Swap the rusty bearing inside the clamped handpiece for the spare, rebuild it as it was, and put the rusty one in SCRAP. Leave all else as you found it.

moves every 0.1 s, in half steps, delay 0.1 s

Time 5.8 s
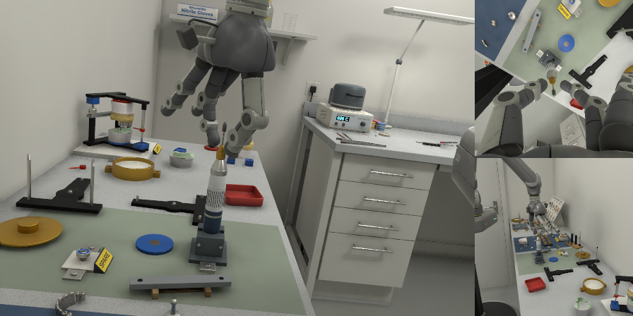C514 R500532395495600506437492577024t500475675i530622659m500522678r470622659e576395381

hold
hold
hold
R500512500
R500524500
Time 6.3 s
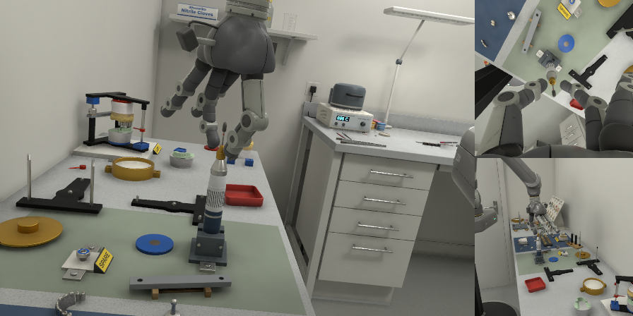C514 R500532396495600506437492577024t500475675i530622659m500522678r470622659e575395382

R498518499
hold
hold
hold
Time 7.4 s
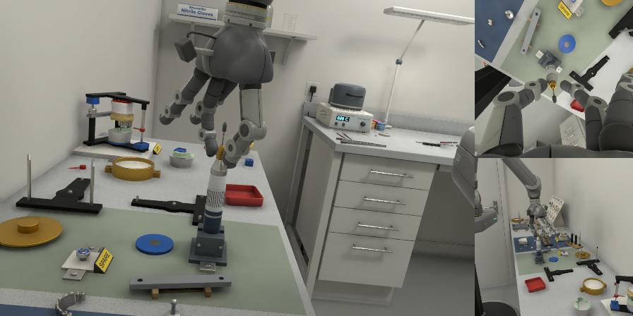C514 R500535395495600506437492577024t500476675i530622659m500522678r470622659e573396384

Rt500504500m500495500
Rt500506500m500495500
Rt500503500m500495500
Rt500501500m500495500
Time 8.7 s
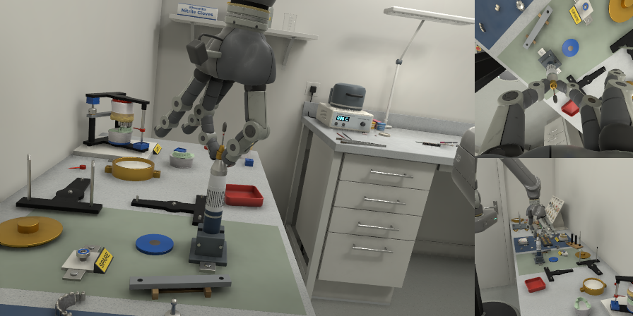C514 R500535395494600505420492559006t500483675i530605672m500512678r470606671e575397386

R498498499500446500500
R498498499499438502500
R498498499499420502500e518512542
R500498500500406500500
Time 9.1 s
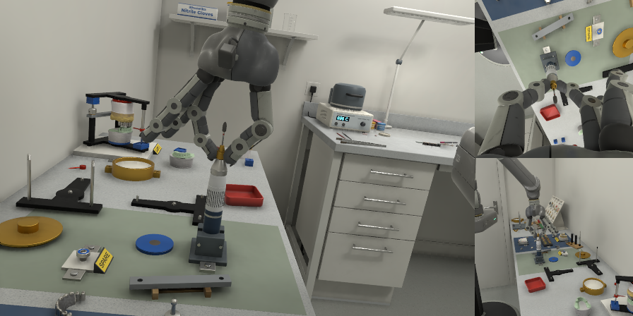C514 R500535395492600501402492517006t500483675i530607671m500512678r470603674e577398390

R500498500500402500500
R498498499500402500500e518528555
R501498498500402500500
R500498500500402500500
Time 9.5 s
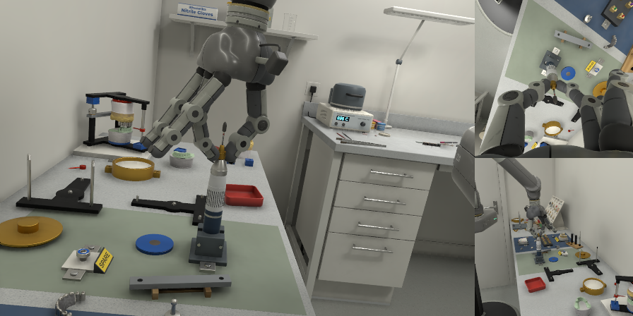C514 R500535395493600496417492445006t500483675i530608670m500512678r470603674e581403402

R501498498500402500500
R501498498500402500500e505534546
R501498498500402500500
R501498498500402500500
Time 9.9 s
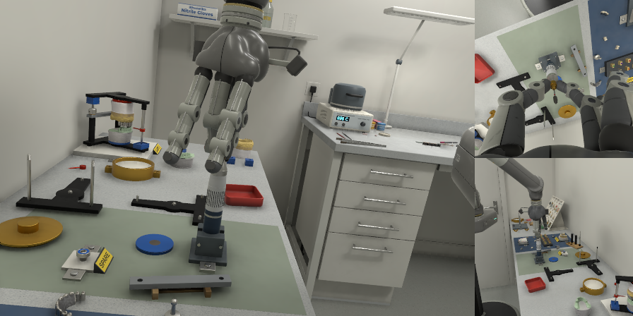C514 R500535395498600492477492403006t500483675i530608670m500512678r470603674e582410413

R503498499500402500500
R503498499500402500500e493526526
R503498499501400498500
R503498499501400498500
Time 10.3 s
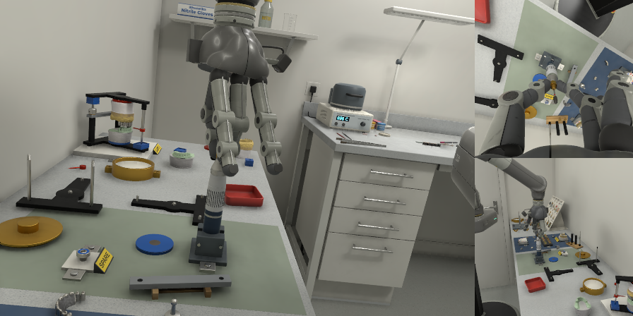C514 R500535395503600492541492409006t500483675i530608670m500512678r470603674e581417420

R503498499500418500500e493514512
R504498502500440500500
R504498502502468501500
R502498501502490501500
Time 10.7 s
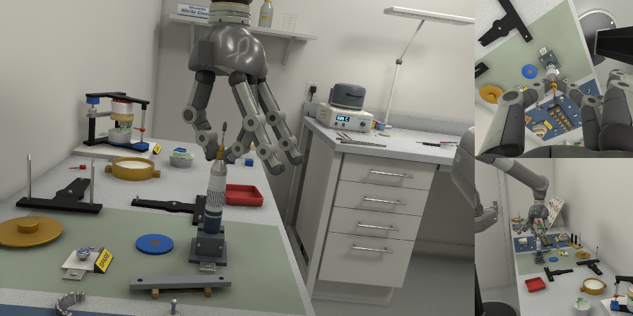C514 R500535395507600496587492451006t500483675i530608670m500512678r470603674e579420423

hold
hold
hold
Rt500516493m500475487r500503498
R504498502500504500500t500502499m500497499r500501500
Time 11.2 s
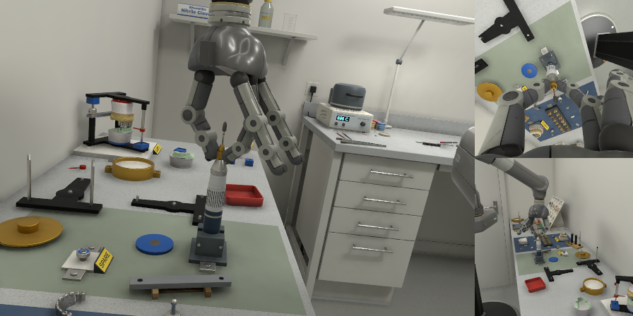C514 R500535395507600497589492455006t500483675i530608670m500512678r470603674e579420422

Rt500499500m500501500
R502498501500508500500t500498500m500502500
R502498501500526500500t500497500m500503500
R502500501500550500500t500496500i500504497m500506500r500505497
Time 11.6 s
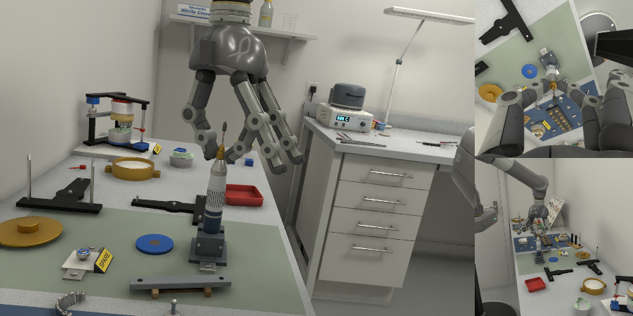C514 R500535395507600496586492450012t500480676i530608670m500515678r470603673e579420422

R500500500500574500500t500495500i500507495m500506500r500513491e508492493
R500500500500592500500t500497500r500515489
R500500500500598500500t500499500i500512491r500509493
R500498500500598500500t500501500
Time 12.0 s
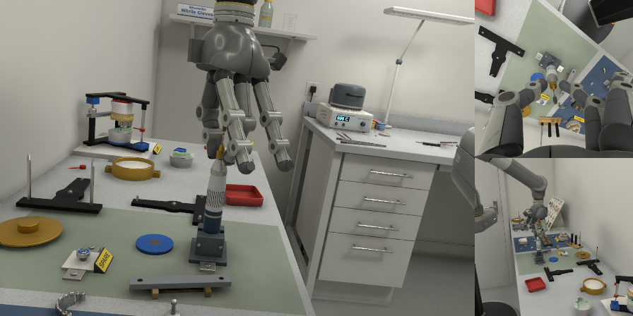C514 R500535395504600493544492410022t500476676i530613667m500521678r470613667e581418420

R500498500500600500500i500509492r500505496e511476476
R500500500500600500500i500505496r500513489
R500500500499598502500i500505496
R500500500499598502500i500505496r500509492
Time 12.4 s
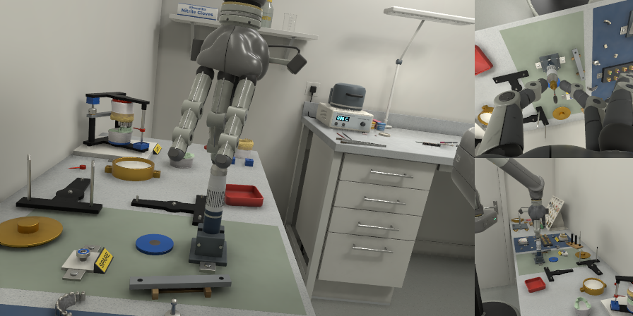C514 R500535395499600493479492403021t500477676i530620661m500521678r470616665e583412414

R500500500500598500500
R500500500500598500500e492468452
R500500500500598500500r500504497
R500498500500598500500
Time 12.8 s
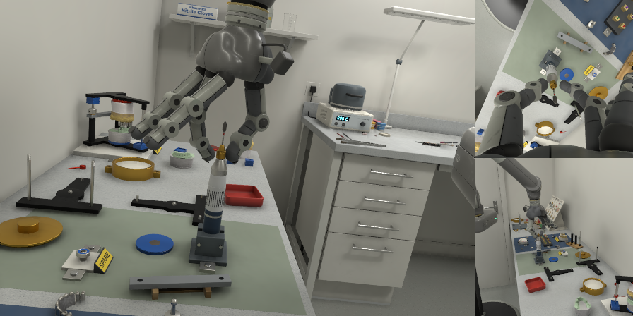C514 R500535395493600496413492452021t500477676i530624657m500521678r470622660e581404404

R500498500500600500500r500502498
R500500500500600500500
R500500500500598500500e485484457
R500498500500598500500
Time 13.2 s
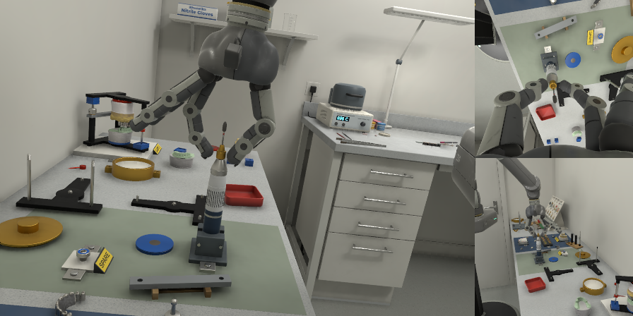C514 R500535395493600502404493526021t500477676i530624657m500521678r470625657e577399392

R502500501500598500500
R500500500502598501500
R500500500502598501500e483496477
R501500498500598500500
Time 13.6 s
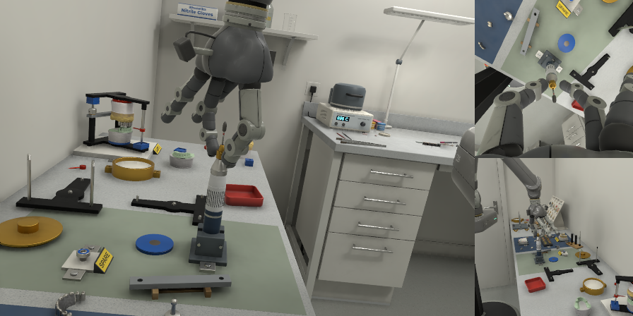C514 R500535396496600507447492585021t500477676i530624657m500521678r470624657e573397384

R502500501500600500500
R500498500500602500500
R498498499500602500500
R500500500500604500500e482502495
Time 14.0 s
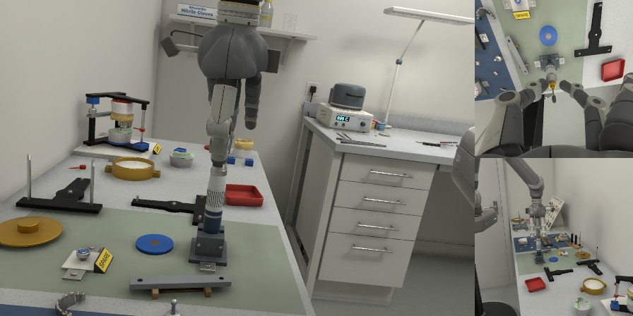C514 R500535395502600507522492597021t500477676i530624657m500521678r470624657e569397380

R500500500500608500500
R501500498500610500500
R501502498500608500500
R500500500500588500500e492504498
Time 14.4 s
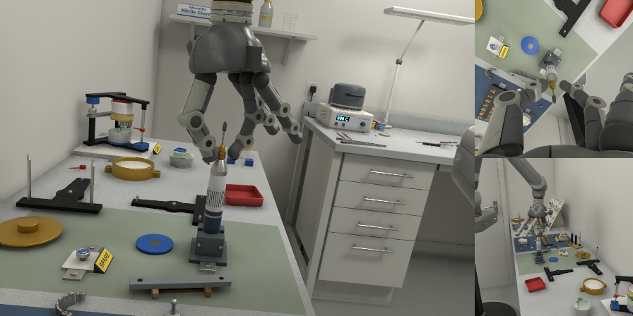C514 R501535395507600504586492550021t500477676i530625657m500521678r470624657e566397378

R500500500501564498500
R502500501501534498500
hold
hold
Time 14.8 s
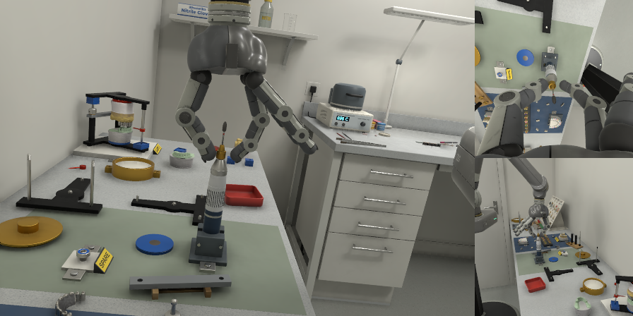C514 R501535395508600501599492512021t500477676i530625657m500521678r470624657e564398377

hold
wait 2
Rt500505500m500495500
hold
Rt500505500m500495500
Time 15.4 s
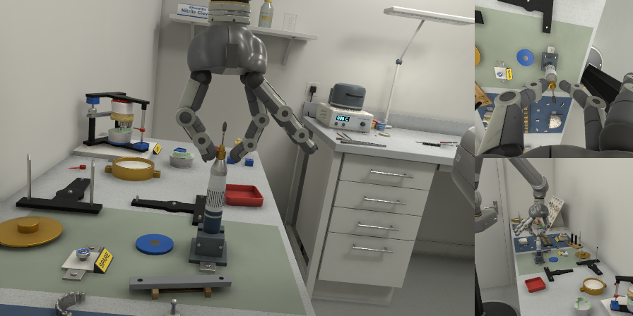C514 R501535395508600501599492512017t500478676i530625657m500519678r470624657e564397377

Rt500499500m500495500
Rm500495500
Rm500495500
Rm500494500
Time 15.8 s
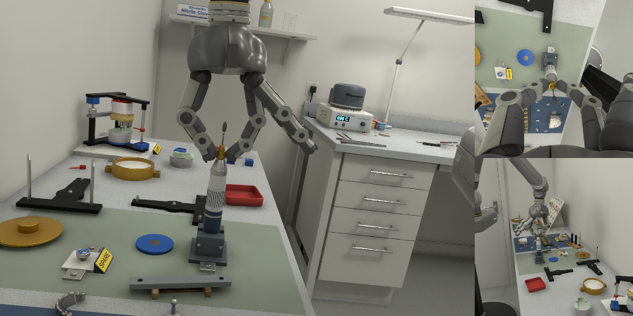C514 R501535395508600501599492512012t500478676i530625657m500513678r470624657e564397377

Rt500505499m500495498
Rt500513495i500496503m500484492r500495505
Rt500520492i500493506m500474485r500493506
R500500500500488500500t500521491i500493506m500471483r500493506
R500498500500468500500i500492506m500470483r500492506
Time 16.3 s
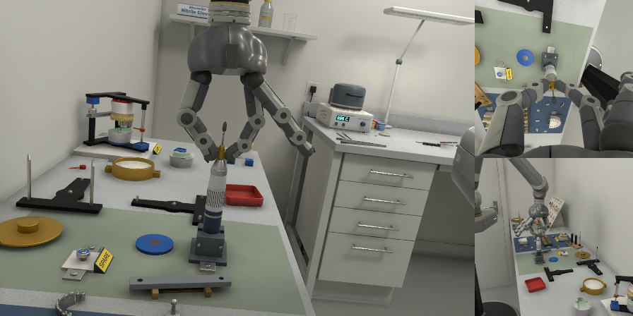C514 R501535395508600501599492514007t500481675i530620661m500511678r470620661e564398377

R500498500500440500500i500492506r500492506
R500498500499414502500i500492506r500492506
R500498500499398502500i500492505r500492505e516496509
R500498500500394500500i500492505r500492505
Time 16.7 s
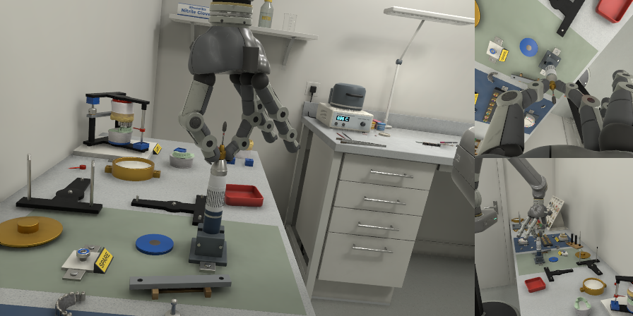C514 R501535395506600505579492561006t500481675i530611668m500511677r470611668e565397378

R500498500500394500500i500493504
R500498500500394500500i500493504r500494503e520498509
R501498498500396500500
R501498498500398500500i500495502r500496502
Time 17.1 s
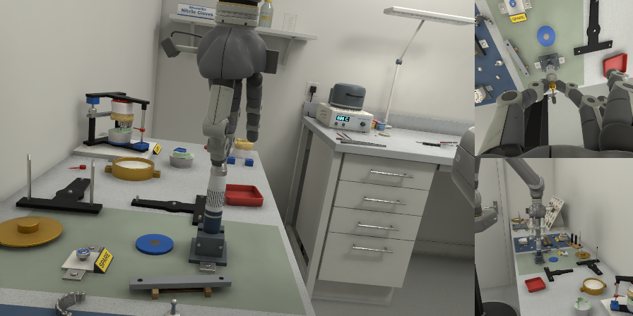C514 R500535396501600508509492599006t500481675i530602673m500511677r470602673e569397380

R501498498500400500500r500495502e520498518
R501498498500402500500i500497501m500470484
R503498499500404500500i500496502r500496502
R503498499500404500500
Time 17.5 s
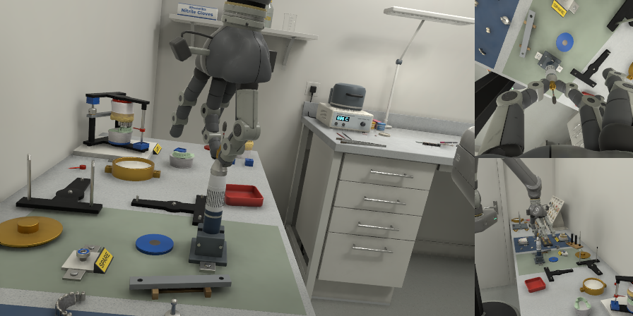C514 R500535395495600507438492578006t500481675i530598675m500511678r470597675e573396383

R502498501498404499500e523510538
R502498501498404499500
R502498501500404500500
R502498501500404500500e520518552
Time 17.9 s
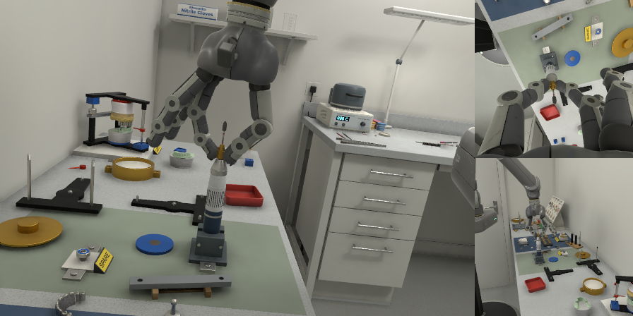C514 R500535395492600501402492516006t500482675i530594677m500511678r470596676e577398390

R502498501500400500500
R502498501498400499500
R502498501501400498500e514534558
R502498501501400498500
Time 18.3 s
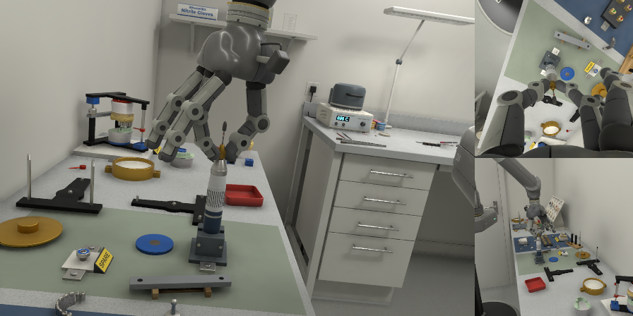C514 R500535395493600495418492444006t500482675i530594677m500511678r470596676e581403402

R502498501500400500500
R502498501500400500500
R501498503500398500500
R501498503500398500500
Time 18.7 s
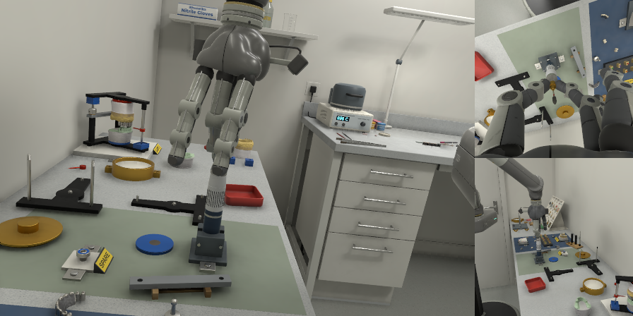C514 R500535395498600492480492402006t500482675i530594677m500511678r470596676e583411413

R501498503500400500500e493530533
R500498500501400498500
R500498500503398499500
R500498500502404501500
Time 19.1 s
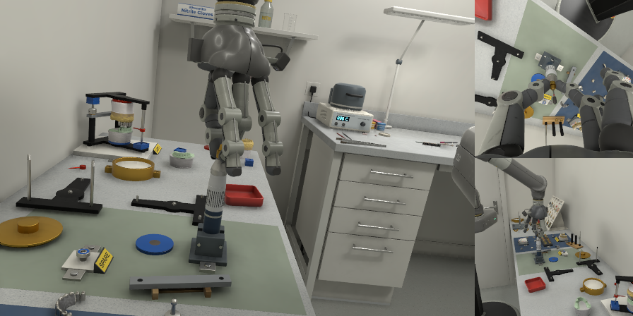C514 R501535395505600493555492417006t500482675i530594677m500511678r470596676e581417420

R500498500500424500500e495514513
R499498502500448500500
R500498500500474500500
R500498500
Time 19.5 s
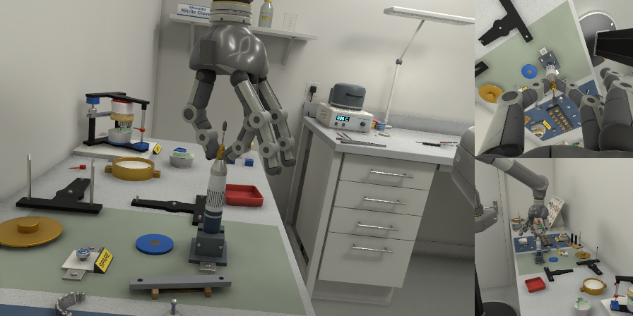C514 R501535395507600496588492454006t500482675i530594677m500511678r470596676e580420423

hold
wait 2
Rt500512495m500479490r500499500
R500498500500502500500t500503499m500495498r500499500
Rt500499500m500501500r500501500
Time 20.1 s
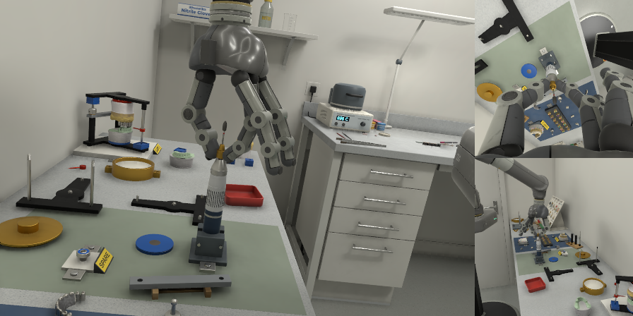C514 R501535395507600496589492454007t500481675i530594677m500511678r470595676e580420423

R500498500500506500500t500498500m500502500r500501500
R500498500500526500500t500497500m500503500
R500500500500550500500t500495500i500504498m500506500r500503498
R500500500500574500500t500495500i500516491m500508499r500515491e509490491
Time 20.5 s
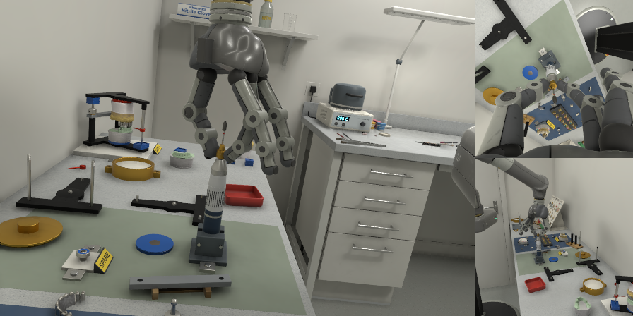C514 R500535395507600495581492442013t500479676i530594677m500515679r470596676e580420422

R502500501500590500500t500498500i500519489m500506499r500517490
R500500500500598500500t500501500i500519488m500503500r500519488
R500498500500600500500i500515490r500514490e512478479
R500500500500598500500i500511491r500511491
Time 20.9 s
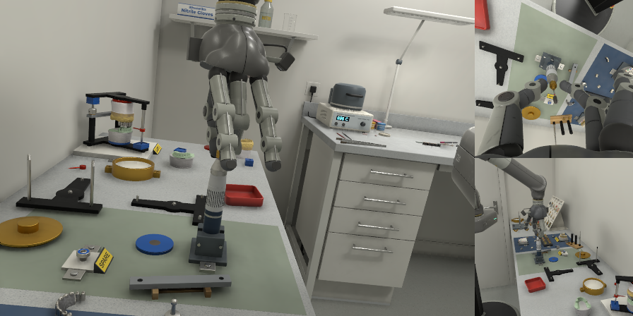C514 R500535395502600492526492404022t500476676i530615665m500521678r470615665e582416419

R502500501500598500500i500507494r500507494
R500500500500598500500
R498500499500598500500r500502498e501468462
R498500499500598500500i500501499
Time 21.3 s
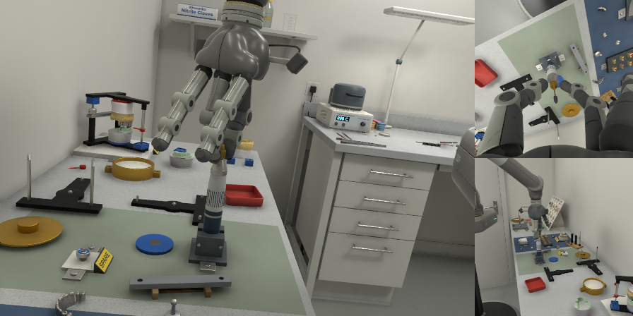C514 R500535395497600493453492412021t500477676i530623658m500522678r470624658e583410412

R502498501500600500500i500501499
R501498498500598500500
R501500498500598500500e489472449
R499500502502598501500
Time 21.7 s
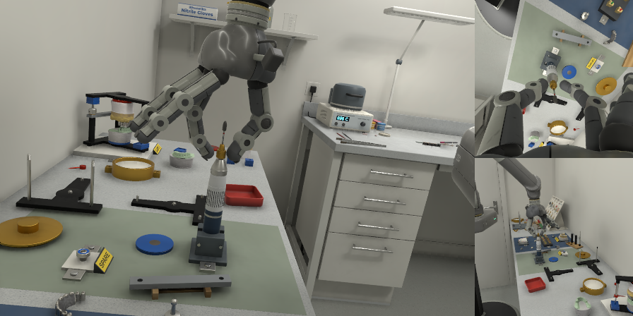C514 R500535395493600497405493469021t500477676i530624657m500522678r470624657e581403401

R499500502502598501500
R500498500499598502500
R500498500499598502500e483488464
R502500501500598500500
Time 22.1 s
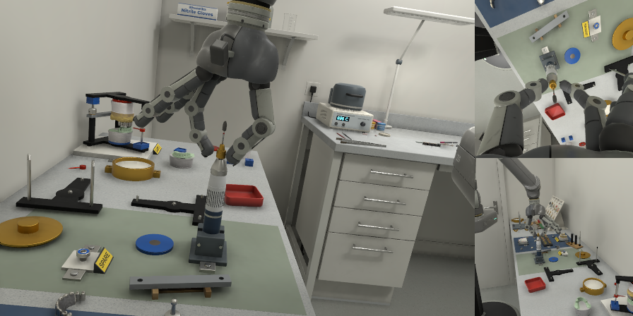C514 R500534395493600503410492543021t500477676i530624657m500522678r470624657e577398389

R502500501500600500500
R500500500500600500500
R501500498500598500500e482500483
R500500500500598500500
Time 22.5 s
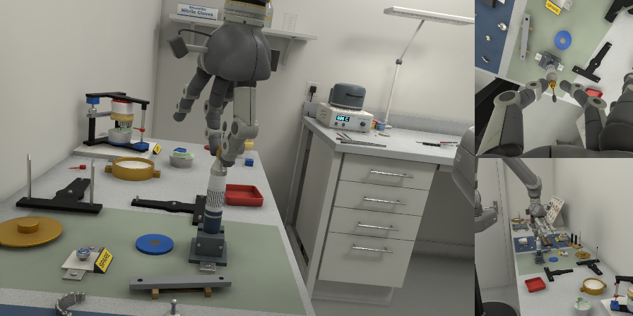C514 R500535395497600507464493593021t500477676i530624657m500522678r470624657e573396382

R500500500501600498500
R498500499501604498500
R501500498500606500500
R502500501502606501500e489504496
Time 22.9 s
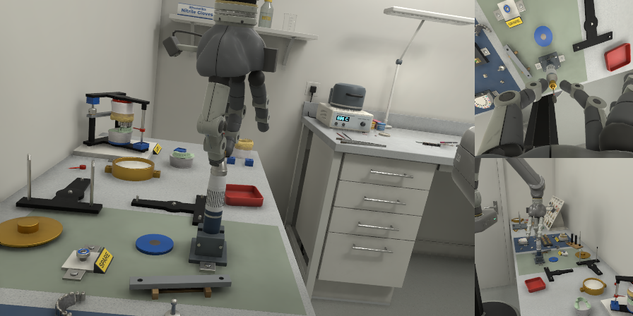C514 R500535395504600507540492591021t500477676i530624657m500522678r470624657e568397379

R502500501502610501500
R500500500500608500500
R498500499500588500500
R500500500500564500500
